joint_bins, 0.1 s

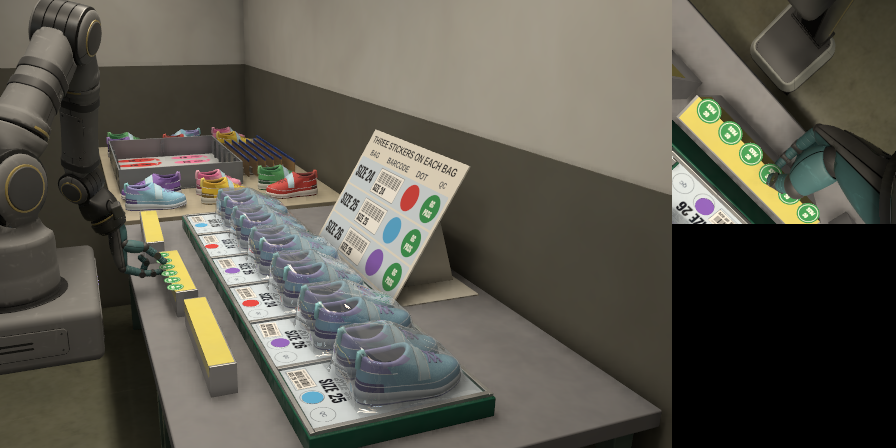R joints -47 35 24 127 -82 39 -41, 293 280 24, 91 1 -42, -42 0 -91, 3, tips 13 28 104, 13 50 106, 5 37 62. Torso joints 583. Base. Camera 169 -995 505, 35 89 -30, 93 -36 1

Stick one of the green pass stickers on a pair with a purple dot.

129 126 129 128 131 128 125 10 128 128 128 128 128 128 128 128 128 128 128 128 128
